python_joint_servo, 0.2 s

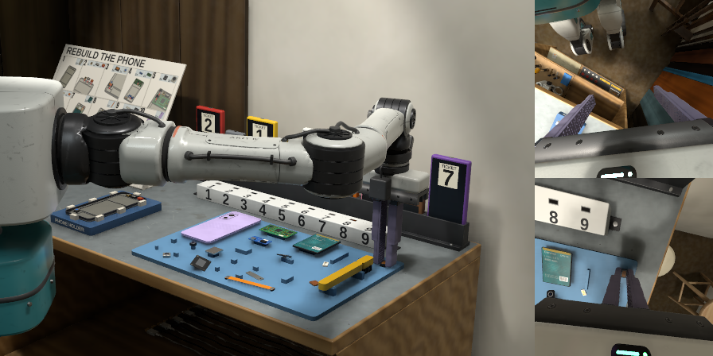R joints 98 101 -98 79 -92 90 14, 284 -678 23, 0 0 -100, -59 -81 0, 13. L joints 116 45 -88 121 -64 97 -102, 337 159 181, 0 0 -100, 0 100 0, 128. Torso joints 265. Camera -1168 -424 639, 95 -3 -31, -3 -100 1
right.servo_j([1.717, 1.762, -1.705, 1.383, -1.597, 1.572, 0.251])
right.gripper.move(0.013)
left.servo_j([2.023, 0.784, -1.539, 2.116, -1.111, 1.697, -1.772])
left.gripper.move(0.128)
torso.move(0.265)

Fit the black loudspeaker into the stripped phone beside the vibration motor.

right.gripper.move(0.008)
